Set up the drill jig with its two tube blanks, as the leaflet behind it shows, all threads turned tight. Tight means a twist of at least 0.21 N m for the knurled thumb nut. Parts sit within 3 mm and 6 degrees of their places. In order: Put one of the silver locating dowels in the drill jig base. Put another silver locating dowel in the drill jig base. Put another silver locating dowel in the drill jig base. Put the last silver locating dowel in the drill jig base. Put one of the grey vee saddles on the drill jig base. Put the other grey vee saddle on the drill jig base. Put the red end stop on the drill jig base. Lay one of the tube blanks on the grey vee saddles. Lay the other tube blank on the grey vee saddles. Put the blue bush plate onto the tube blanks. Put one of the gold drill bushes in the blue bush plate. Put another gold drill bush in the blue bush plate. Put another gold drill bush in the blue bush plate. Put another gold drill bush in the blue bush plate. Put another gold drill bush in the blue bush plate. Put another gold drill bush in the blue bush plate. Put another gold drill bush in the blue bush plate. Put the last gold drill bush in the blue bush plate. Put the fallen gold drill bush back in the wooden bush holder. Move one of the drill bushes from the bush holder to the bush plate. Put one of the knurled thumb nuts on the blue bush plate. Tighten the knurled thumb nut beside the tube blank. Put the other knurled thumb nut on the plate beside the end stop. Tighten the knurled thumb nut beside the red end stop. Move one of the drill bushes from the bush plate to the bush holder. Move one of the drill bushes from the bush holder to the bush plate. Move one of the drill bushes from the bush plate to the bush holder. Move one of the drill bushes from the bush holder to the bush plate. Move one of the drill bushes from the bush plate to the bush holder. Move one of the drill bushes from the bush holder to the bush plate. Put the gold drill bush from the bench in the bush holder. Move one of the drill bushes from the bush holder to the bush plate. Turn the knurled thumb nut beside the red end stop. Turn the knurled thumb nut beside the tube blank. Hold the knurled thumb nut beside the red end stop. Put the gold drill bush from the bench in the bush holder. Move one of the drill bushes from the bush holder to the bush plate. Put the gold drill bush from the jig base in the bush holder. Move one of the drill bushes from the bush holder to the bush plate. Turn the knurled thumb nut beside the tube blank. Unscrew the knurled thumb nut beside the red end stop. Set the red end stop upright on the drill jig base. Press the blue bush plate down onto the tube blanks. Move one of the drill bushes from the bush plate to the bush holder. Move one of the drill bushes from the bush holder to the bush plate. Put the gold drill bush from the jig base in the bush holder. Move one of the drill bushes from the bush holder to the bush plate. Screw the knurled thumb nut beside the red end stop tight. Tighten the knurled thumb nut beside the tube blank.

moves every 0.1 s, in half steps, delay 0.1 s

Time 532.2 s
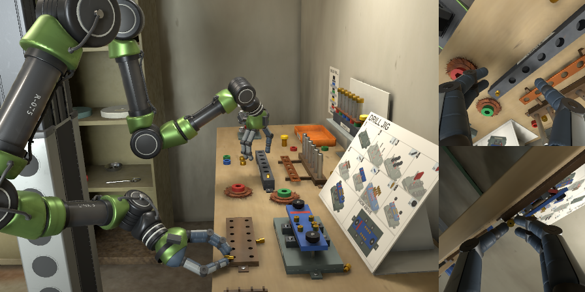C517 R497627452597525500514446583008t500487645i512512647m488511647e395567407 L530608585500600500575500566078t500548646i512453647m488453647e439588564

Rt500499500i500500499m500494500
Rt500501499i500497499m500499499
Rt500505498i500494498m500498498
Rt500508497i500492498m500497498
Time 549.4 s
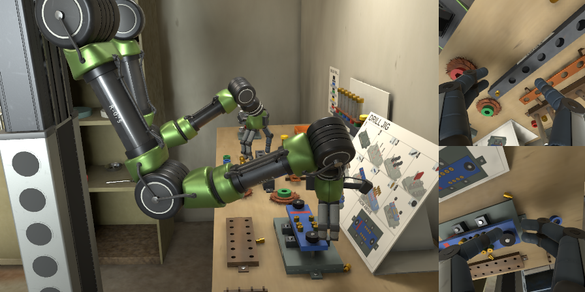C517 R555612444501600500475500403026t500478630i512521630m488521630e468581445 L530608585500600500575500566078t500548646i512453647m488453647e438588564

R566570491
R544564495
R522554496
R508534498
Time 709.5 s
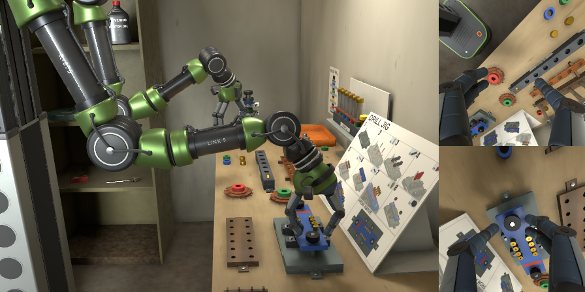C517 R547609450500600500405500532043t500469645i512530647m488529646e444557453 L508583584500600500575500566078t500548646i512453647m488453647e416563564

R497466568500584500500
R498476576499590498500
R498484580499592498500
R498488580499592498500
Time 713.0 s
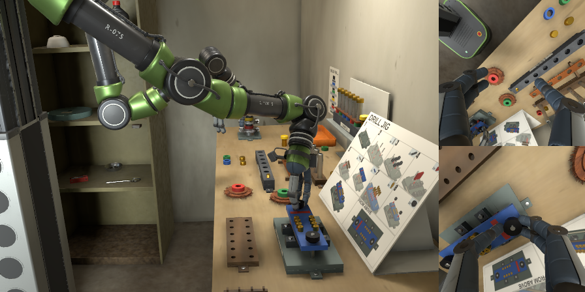C517 R547613491500600500548500588022t500479645i512519646m488519646e478530478 L508584585500600500575500566078t500548646i512453647m488453647e416563564

Rt500519492i500484494m500485494
Rt500521491i500482493m500483494
Rt500523489i500480492m500481492
Rt500525488i500479491m500480492
Rt500524489
R496494497500494500500
R496494497500488500500
R496494497500480500500
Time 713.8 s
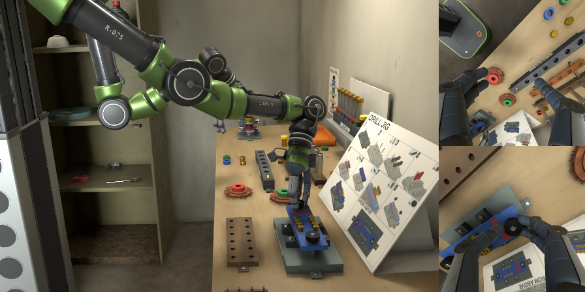C517 R547613491500600500548500588021t500481644i512518646m488519646e478530478 L508584585500600500575500566078t500548646i512453647m488453647e416563564

R496496497500476500500
R496496497500472500500
R497496499500470500500
R497496499500466500500
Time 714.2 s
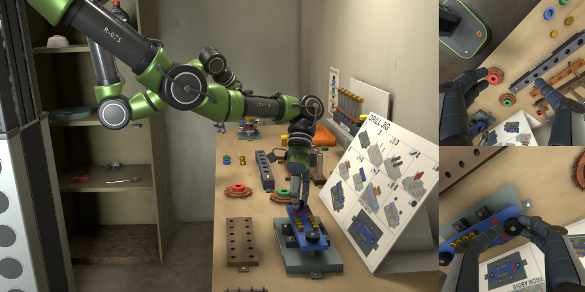C517 R547613491500600500538500592021t500481644i512518646m488519646e476533477 L508584585500600500575500566078t500548646i512453647m488453647e416563564

R497496499500464500500
R497496499499460498500
R496496497499458498500
R496494497499454498500
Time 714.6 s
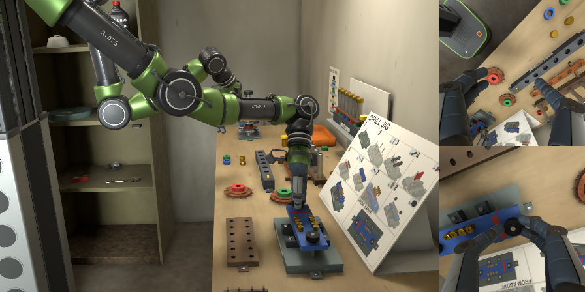C517 R547613491500600500521500598021t500481644i512518646m488519646e472536477 L508584585500600500575500566078t500548646i512453647m488453647e416563564

R496496497500452500500
R497496499498448501500
R497496499498448501500
R497496499500446500500
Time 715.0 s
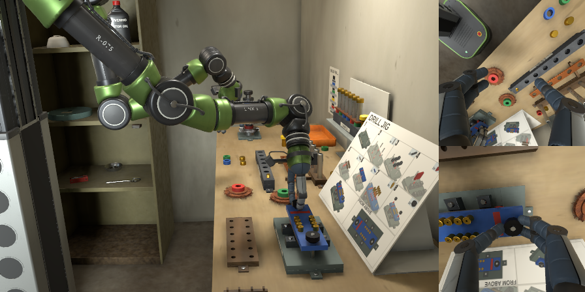C517 R547613491500600500497500600021t500481644i512518646m488519646e467541476 L508584585500600500575500566078t500548646i512453647m488453647e416563564

R497496499499448498500
R497496499499446498500
R497496499499448498500
R497496499500446500500
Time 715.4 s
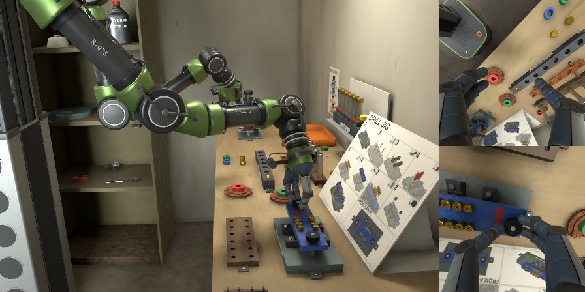C517 R547613491500600500469500595021t500481644i512518646m488519646e462545474 L508584585500600500575500566078t500548646i512453647m488453647e416563564

R497496499500448500500
R497496499500448500500
R497496499499448498500
R497496499499448498500
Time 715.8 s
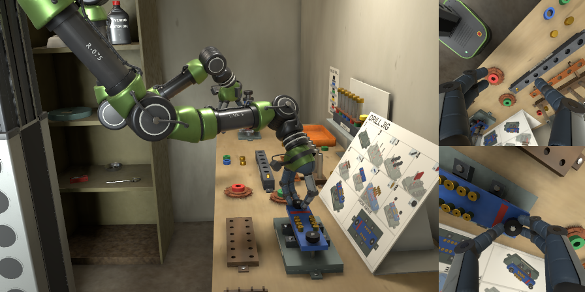C517 R547613491500600500444500583021t500481644i512518646m488519646e458548472 L508584585500600500575500566078t500548646i512453647m488453647e416563564

R497496499499446498500
R497496499500446500500
R497496499500448500500
R497496499500448500500
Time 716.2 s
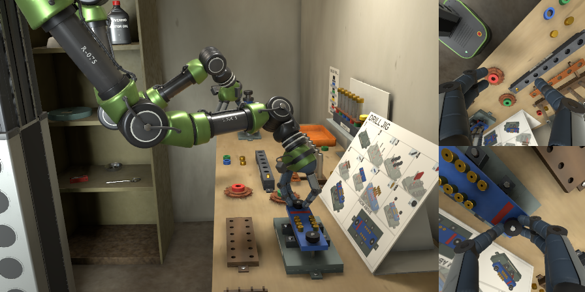C517 R547613491500600500423500564021t500480644i512518646m488519646e454551470 L508584585500600500575500566078t500548646i512453647m488453647e416563564

R497496499502448499500i500480492m500479491
R497496499502448499500
R496496500502448499500
R496496500499448498500
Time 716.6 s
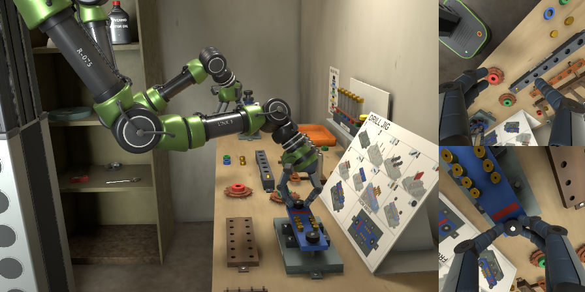C517 R547613491500600500409500541021t500480644i512518646m488519646e450553467 L508584585500600500575500566078t500548646i512453647m488453647e416563564

R496496500499448498500
R496496500500450500500
R497496499500452500500
R497496499502462499500
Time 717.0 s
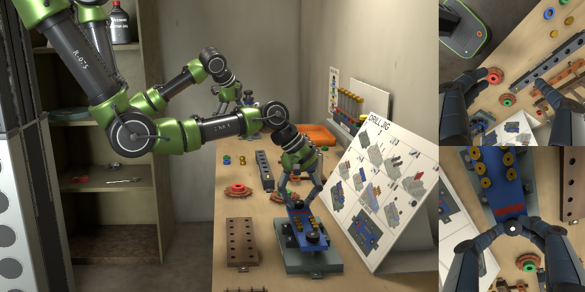C517 R547613491500600499401500514021t500480644i512517646m488519646e448555465 L508584585500600500575500566078t500548646i512453647m488453647e416563564

R497496499502476499500
hold
hold
hold
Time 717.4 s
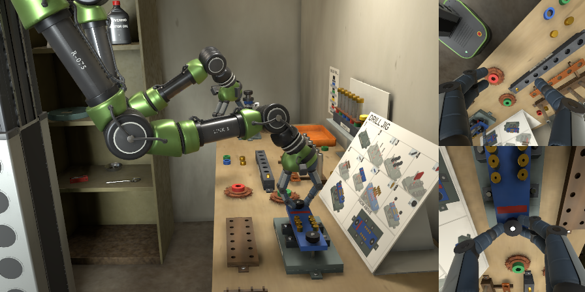C517 R548613492501600500400501498021t500480644i512518646m488519646e447555464 L508584585500600500575500566078t500548646i512453647m488453647e416563564

hold
hold
R493496499t500518493i500485495m500484494
R488496499t500506498i500495498m500494498
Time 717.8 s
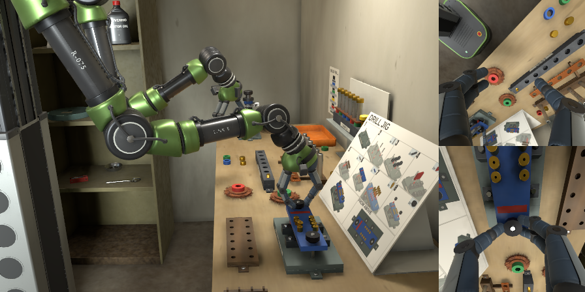C517 R548613492500600500400500498021t500480644i512518646m488519646e447555464 L508584585500600500575500566078t500548646i512453647m488453647e416563564

R486496498t500499500i500501500m500501500
R484498499t500499500i500502500m500502500
R483498497t500499499i500504500m500504500
R481500498t500499499i500505500m500505500
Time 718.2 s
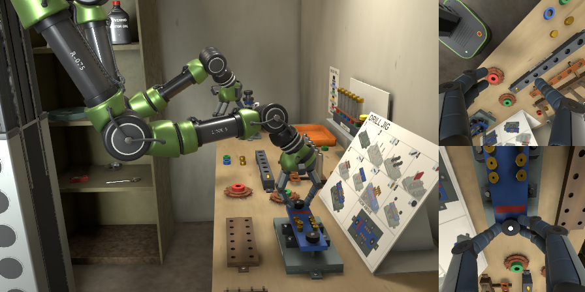C517 R546613492501600500400501498028t500475645i512519646m488520646e446556464 L508584585500600500575500566078t500548646i512453647m488453647e416563564

R483500497t500491499i500514500m500513500
R484500499t500481500i500521501m500520501
R484500499t500475499i500523501m500522501
R487500500t500484500i500516500
